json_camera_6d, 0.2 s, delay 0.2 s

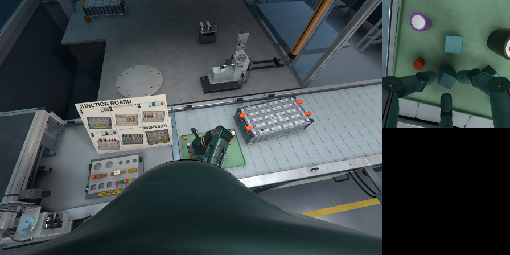R 51 143 847, 0 50 87, 100 5 -3, 35, tips 0 -26 152, 22 13 152, -23 13 153. Base. Camera 855, 0 -50 -87
{"arm": {"position": [0.051, 0.143, 0.847], "rotation": [0.061, -0.866, 0.497, 0.998, 0.055, -0.028], "gripper": 0.035, "thumb": [0.000, -0.026, 0.152], "index": [0.022, 0.013, 0.152], "middle": [-0.023, 0.013, 0.153]}, "base": [0.000, 0.000, 0.000]}

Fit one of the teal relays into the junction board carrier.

{"arm": {"position": [0.051, 0.150, 0.858], "rotation": [0.061, -0.867, 0.495, 0.998, 0.054, -0.029], "gripper": 0.034, "thumb": [0.000, -0.024, 0.152], "index": [0.022, 0.013, 0.152], "middle": [-0.021, 0.012, 0.153]}, "base": [0.000, 0.000, 0.000]}
